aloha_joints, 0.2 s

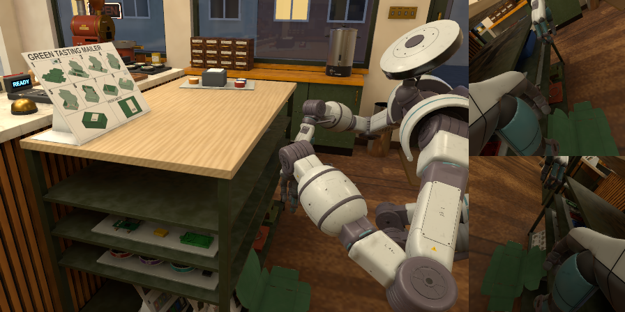R joints 65 58 -20 133 81 -78 -18, 579 -197 607, 0 0 -100, 34 94 0, 50, tips 21 23 153, 30 93 155, 6 93 154. L joints 61 61 -11 132 88 -79 -22, 574 242 633, -1 0 -100, -35 94 0, 50, tips 21 -23 153, 30 -93 154, 6 -93 154. Torso joints 114. Base. Camera 469 1294 1240, 26 -88 -39, -96 -29 1
[1.059, 1.067, -0.184, 2.311, 1.536, -1.385, -0.388, 0.42, 0.021, -0.023, 0.153, 0.030, -0.093, 0.154, 0.006, -0.093, 0.154, 1.142, 1.007, -0.349, 2.325, 1.417, -1.354, -0.321, 0.42, 0.021, 0.023, 0.153, 0.030, 0.093, 0.155, 0.006, 0.093, 0.154, 0.114, 0.000, 0.000, 0.000]

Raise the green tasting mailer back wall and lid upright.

[1.064, 1.082, -0.169, 2.328, 1.548, -1.378, -0.379, 0.42, 0.021, -0.023, 0.153, 0.030, -0.093, 0.154, 0.006, -0.093, 0.154, 1.152, 1.018, -0.340, 2.342, 1.424, -1.352, -0.311, 0.42, 0.021, 0.023, 0.153, 0.030, 0.093, 0.155, 0.005, 0.093, 0.154, 0.091, 0.000, 0.000, 0.000]
